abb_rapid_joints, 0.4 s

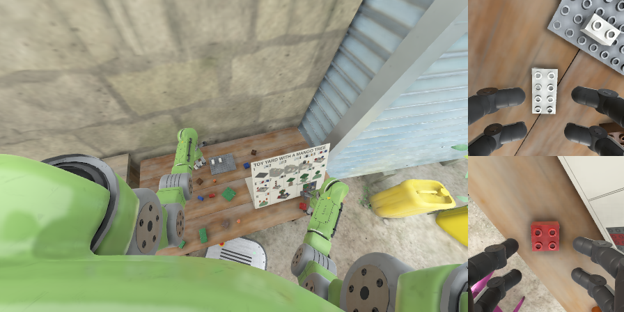R joints 20 -12 28 74 145 110 128, 414 -315 43, 0 0 -100, 100 -4 0, 54, tips 18 -35 146, 18 35 147, -18 35 147, -18 -35 147. L joints 21 10 31 40 30 -98 66, 515 361 43, 0 0 -100, -54 -84 1, 41, tips 19 31 135, 18 -26 129, -18 -26 129, -18 26 129. Torso joints 781. Base. Camera 100 18 893, 51 13 -85, 25 -97 0
T_ROB_R: MoveAbsJ [19.5,-11.6,27.6,74.0,144.8,109.6,127.6], vmax, fine, tool0;
T_ROB_R: g_MoveTo 54.0;
T_ROB_R: Set_thumb [18.4,-35.0,146.4];
T_ROB_R: Set_index [18.4,35.1,146.8];
T_ROB_R: Set_middle [-18.4,35.1,146.8];
T_ROB_R: Set_ring [-18.4,-34.9,146.8];
T_ROB_L: MoveAbsJ [20.7,10.4,30.9,39.8,29.8,-97.5,66.3], vmax, fine, tool0;
T_ROB_L: g_MoveTo 41.1;
T_ROB_L: Set_thumb [18.5,30.8,135.2];
T_ROB_L: Set_index [18.4,-26.3,129.3];
T_ROB_L: Set_middle [-18.4,-25.7,129.3];
T_ROB_L: Set_ring [-18.4,25.9,128.9];
Set_torso [780.7];
Set_base [0.0,0.0,0.0];

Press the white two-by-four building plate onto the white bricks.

T_ROB_R: g_MoveTo 54.2;
T_ROB_R: Set_thumb [18.4,-35.5,146.7];
T_ROB_R: Set_index [18.4,35.4,146.8];
T_ROB_R: Set_middle [-18.4,35.4,146.8];
T_ROB_R: Set_ring [-18.4,-35.3,146.8];
T_ROB_L: MoveAbsJ [20.9,11.8,28.7,38.6,28.6,-94.8,65.0], vmax, fine, tool0;
T_ROB_L: g_MoveTo 43.6;
T_ROB_L: Set_thumb [18.5,30.5,130.9];
T_ROB_L: Set_index [18.4,-29.9,130.2];
T_ROB_L: Set_middle [-18.4,-30.4,130.2];
T_ROB_L: Set_ring [-18.4,30.5,130.4];
Set_base [-0.1,-0.3,0.0];
